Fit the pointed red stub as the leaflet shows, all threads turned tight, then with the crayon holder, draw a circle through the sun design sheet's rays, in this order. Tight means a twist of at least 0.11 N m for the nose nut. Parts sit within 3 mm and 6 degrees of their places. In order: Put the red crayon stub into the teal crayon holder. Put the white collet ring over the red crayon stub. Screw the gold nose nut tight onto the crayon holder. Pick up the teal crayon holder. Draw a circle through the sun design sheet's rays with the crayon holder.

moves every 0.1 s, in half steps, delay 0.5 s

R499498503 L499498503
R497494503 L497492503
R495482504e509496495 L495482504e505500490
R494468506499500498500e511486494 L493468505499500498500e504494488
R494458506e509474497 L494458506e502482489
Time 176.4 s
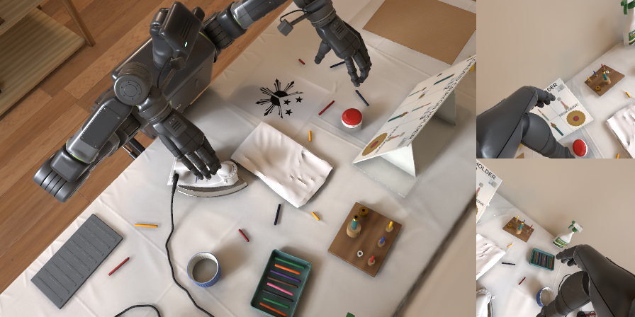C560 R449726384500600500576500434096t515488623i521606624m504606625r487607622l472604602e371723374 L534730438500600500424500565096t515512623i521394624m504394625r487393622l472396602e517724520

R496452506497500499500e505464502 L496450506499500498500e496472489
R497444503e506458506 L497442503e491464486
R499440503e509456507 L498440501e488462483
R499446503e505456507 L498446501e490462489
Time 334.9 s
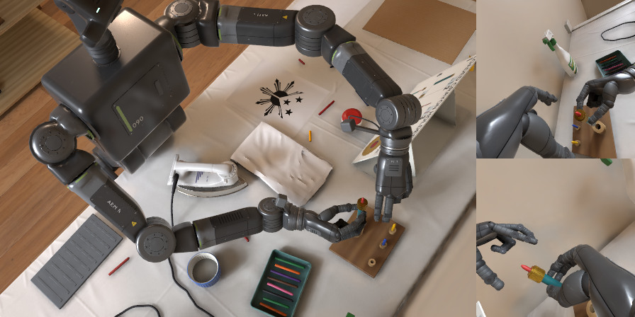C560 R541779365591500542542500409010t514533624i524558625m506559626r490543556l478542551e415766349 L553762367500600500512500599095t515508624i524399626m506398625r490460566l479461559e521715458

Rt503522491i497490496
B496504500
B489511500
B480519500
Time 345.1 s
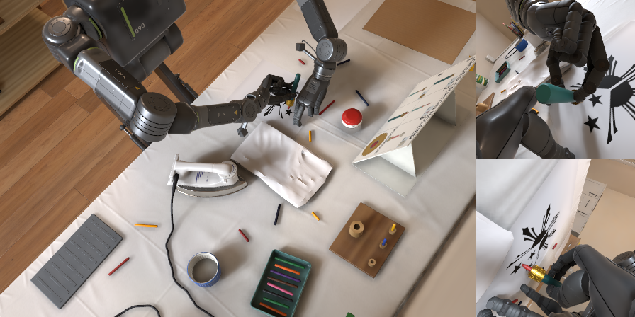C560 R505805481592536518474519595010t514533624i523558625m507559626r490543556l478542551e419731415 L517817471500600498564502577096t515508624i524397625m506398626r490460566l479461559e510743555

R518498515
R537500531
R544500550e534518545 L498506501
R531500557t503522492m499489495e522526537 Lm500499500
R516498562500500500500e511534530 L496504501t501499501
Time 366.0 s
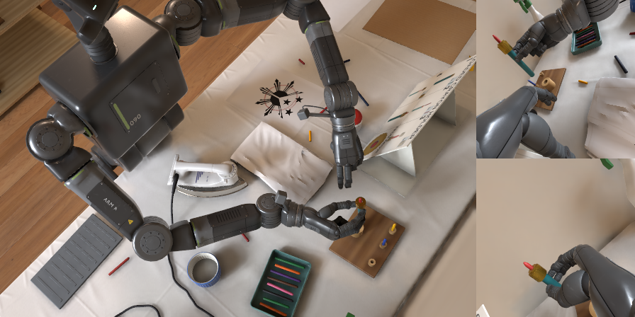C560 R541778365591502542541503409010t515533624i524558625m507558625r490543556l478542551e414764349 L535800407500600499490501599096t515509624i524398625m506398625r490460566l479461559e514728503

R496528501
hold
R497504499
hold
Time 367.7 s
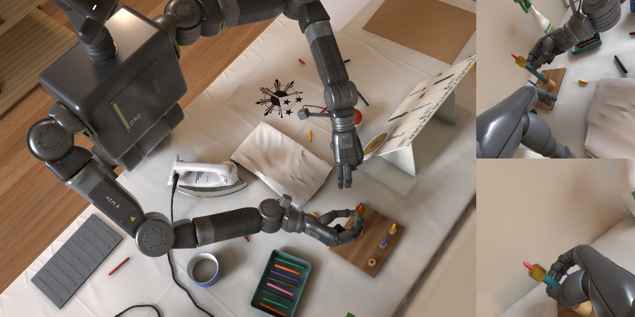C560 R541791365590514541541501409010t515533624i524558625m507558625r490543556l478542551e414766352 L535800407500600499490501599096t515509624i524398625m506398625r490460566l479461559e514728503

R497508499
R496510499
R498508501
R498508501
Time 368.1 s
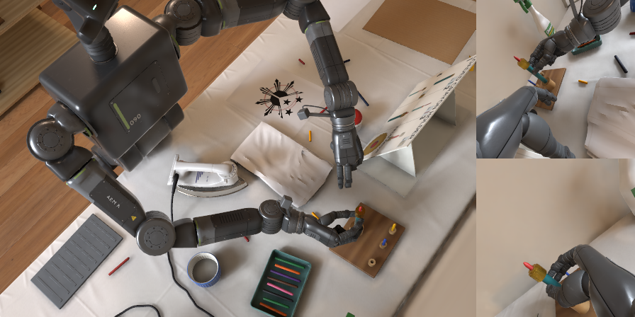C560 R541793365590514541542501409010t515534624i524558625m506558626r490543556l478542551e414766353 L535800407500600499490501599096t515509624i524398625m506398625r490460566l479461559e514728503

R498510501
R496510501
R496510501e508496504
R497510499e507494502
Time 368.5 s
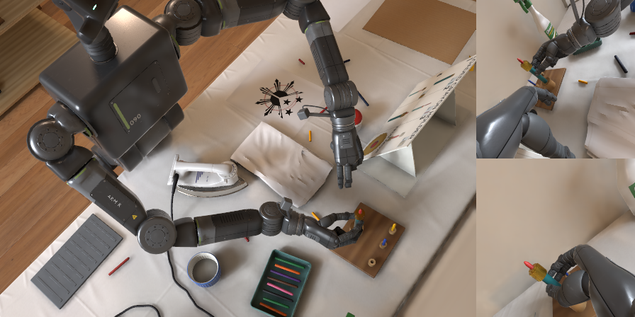C560 R541796365590514541542501409010t515534624i524559625m506559626r490543556l478542551e415767354 L535800407500600499490501599096t515509624i524398625m506398625r490460566l479461559e514728503

R497508499e508494504
R497508499e506496504
hold
hold
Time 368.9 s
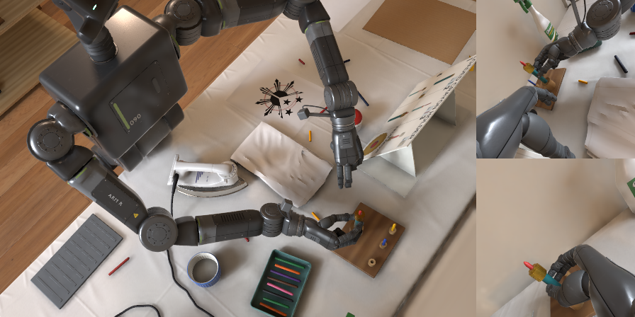C560 R541798365590514541542502409010t515534624i524559625m506559626r490543556l478542551e415768356 L535800407500600499490501599096t515509624i524398625m506398625r490460566l479461559e514728503

hold
Rt502515495i499492497m500494497
Rt501505499i500498499m500498499
Rt500499500i500501500m500501500
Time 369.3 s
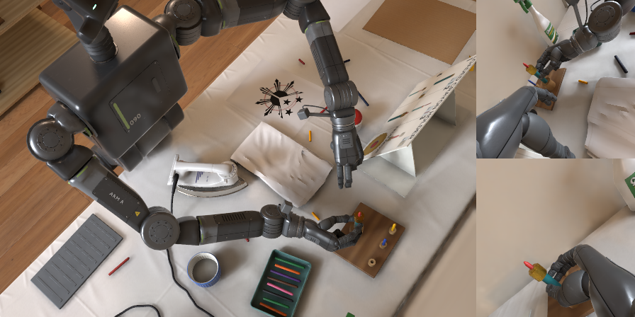C560 R541800365590514541542501409010t515534624i524559625m506559626r490543556l478542551e416767356 L535800407500600499490501599096t515509624i524398625m506398625r490460566l479461559e514728503

Rt500499500i499501500m500501500
Rt500498500i499502500m500502500
R498498501t500498500i500502500m500503500
Rt500494500i500506500m500507500r500499502l500499501
Rt499492500i500509500m500509500r500498504l500499503
Rr500497505l501498506
Rr500499506
Rl500499502
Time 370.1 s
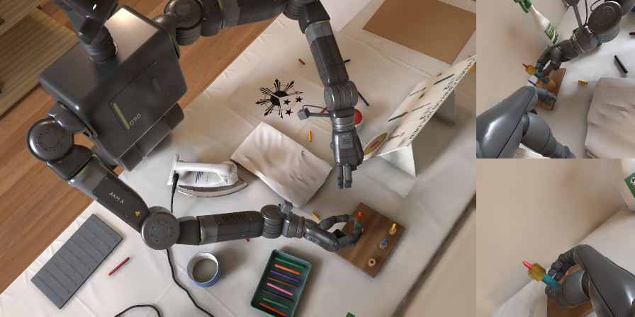C560 R541801365590514541542501409014t516531625i523561625m506561626r490543556l478542551e417767356 L535800407500600499490501599096t515509624i524398625m506398625r490460566l479461559e514728503

Rr500500504l500500502
Rr500500502
Rm500500499r500500502
Rl500500502
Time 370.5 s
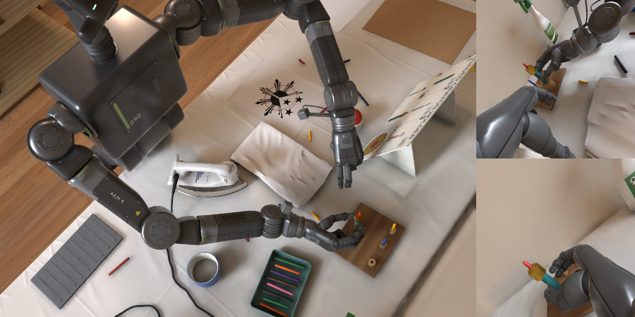C560 R541801365590514541542501409030t515524625i523569625m506569626r490541559l478540554e417767357 L535800407500600499490501599096t515509624i524398625m506398625r490460566l479461559e514728503

hold
hold
Rl501500501
R493498498t500498499i500503500m500503500
R478496491
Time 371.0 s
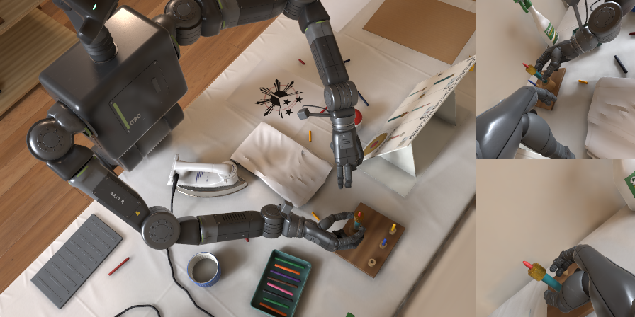C560 R541801365590514541542501409032t515523625i523570625m506570625r490541565l478539558e417767357 L535800407500600499490501599096t515509624i524398625m506398625r490460566l479461559e514728503

R460496483t500498500
R447496477
R440494477t500496500i500503500m500503500
R434482482t500494500i500506500m500506500e438502448
R432468489e437494444
R431460493
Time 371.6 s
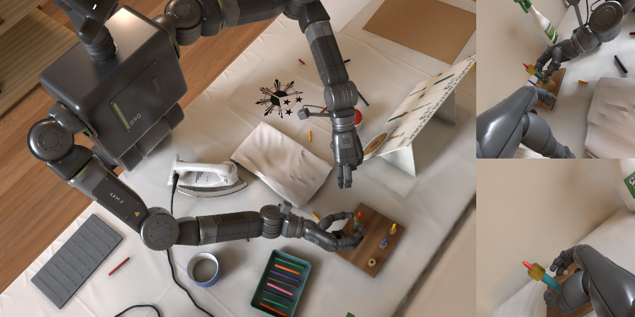C560 R540801365590514541542501409036t515522624i523572625m506572625r490541566l479539560e415767355 L535800408500600499490501599096t515509624i524398625m506398625r490460566l479461559e514728503

R436458494
R447466496
R463474497
R480486499
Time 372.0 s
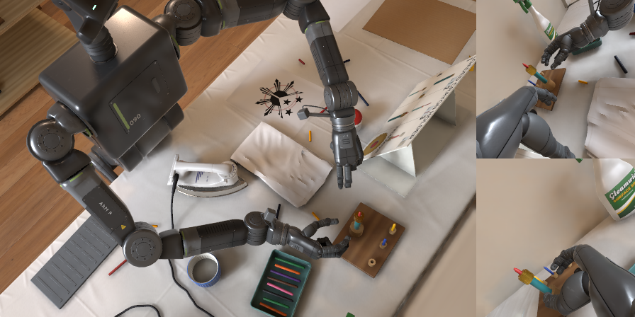C560 R528799360590514541541502409043t515518624i523576625m506576625r490541566l479539560e404769346 L535800407500600499490501600096t515509624i524398625m506398625r490460566l479461559e514728503

hold
R498498501
hold
hold
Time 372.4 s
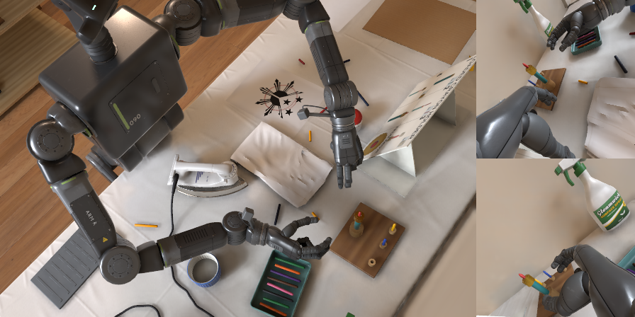C560 R516792358590515541541502409049t515515624i523579625m506579625r490541566l479539560e392767336 L535800407500600499490501599096t515509624i524398625m506398625r490460566l479461559e514728503

hold
hold
hold
hold
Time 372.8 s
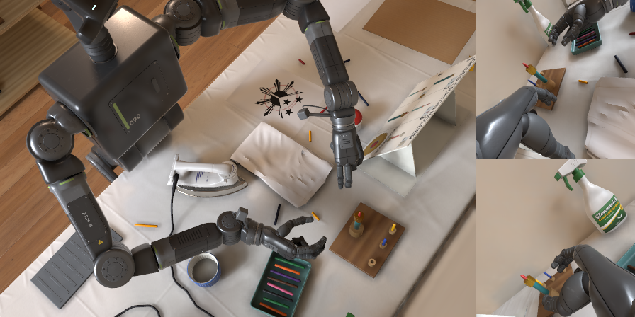C560 R514791358590514541541502409049t515515624i523579625m506579625r490541566l479539560e390767334 L535800407500600499490501599096t515509624i524398625m506398625r490460566l479461559e514728503

hold
hold
hold
hold
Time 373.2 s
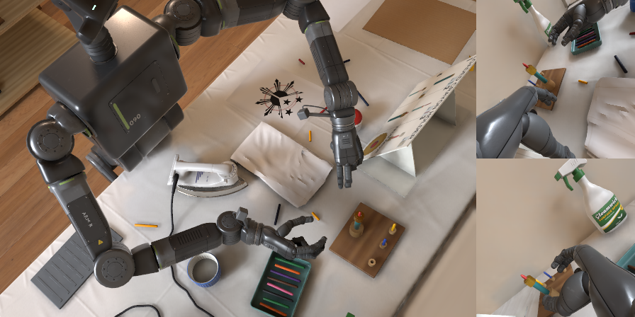C560 R514791358590514541542501409049t515515624i523579625m506579625r490541566l479539560e390767334 L535800407500600499490501599096t515509624i524398625m506398625r490460566l479461559e514728503

hold
hold
hold
hold
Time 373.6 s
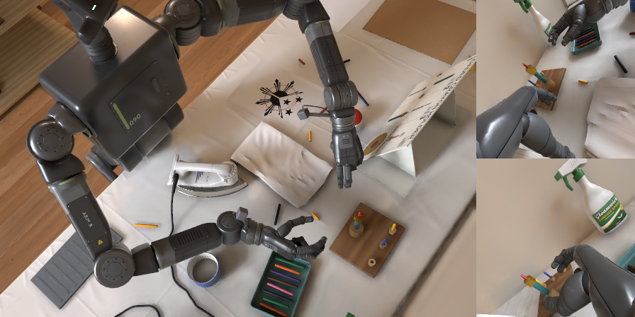C560 R514791358590514541542501409049t515515624i523579625m506579625r490541566l479539560e390767334 L535800407500600499490501599096t515509624i524398625m506398625r490460566l479461559e514728503

done
